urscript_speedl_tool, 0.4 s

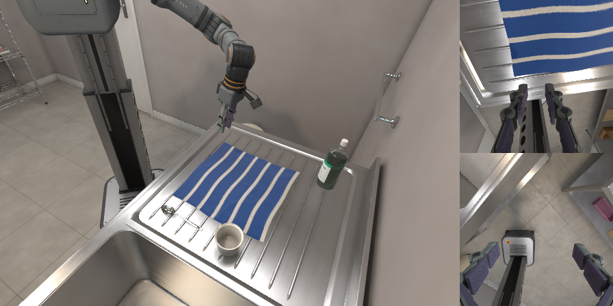R -540 355 278, 0 100 0, -96 0 -28, 106. L 7 472 670, -15 99 2, -57 -7 -82, 28. Camera 601, 3 67 75, 100 -5 0

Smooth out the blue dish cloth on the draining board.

speedl(in_tool([0.000, 0.000, 0.000, 0.00, 0.00, 0.00]), a=5) # right
rq_move(0) # right
speedl(in_tool([-0.014, -0.056, 0.016, 0.07, -0.17, -0.11]), a=5) # left
rq_move(187) # left
